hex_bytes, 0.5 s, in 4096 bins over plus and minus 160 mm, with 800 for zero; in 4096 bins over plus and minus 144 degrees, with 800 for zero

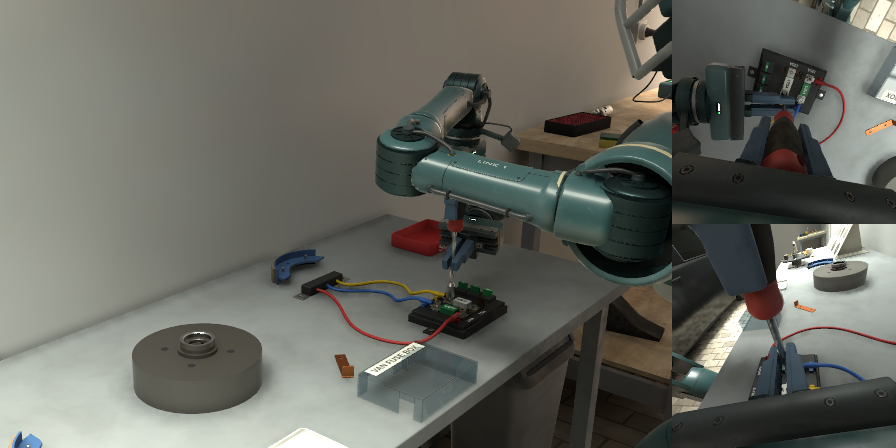R 219 551 1469, -46 29 -84, -88 0 48, 7. L 222 454 1474, -1 100 0, -56 0 -83, 33. Base. Camera 652, 1 31 95, 100 -2 0

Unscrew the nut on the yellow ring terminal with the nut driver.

800800800800800800EFF80880C7FC8017FE495FFF800800800
